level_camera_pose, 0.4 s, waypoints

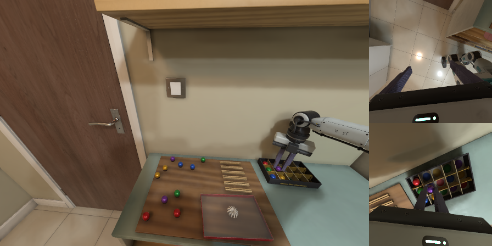R 459 479 411, 0 100 0, 80 0 -60, 21. L -445 334 -47, 0 100 0, 93 0 36, 128. Base. Head -21 30. Camera 530, 0 50 87, 100 0 0
R615620353500600500580500440021 L389583238500600500593500536128 B500500500 E500500

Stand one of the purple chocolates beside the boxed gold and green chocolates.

R615621353500600500580500440030
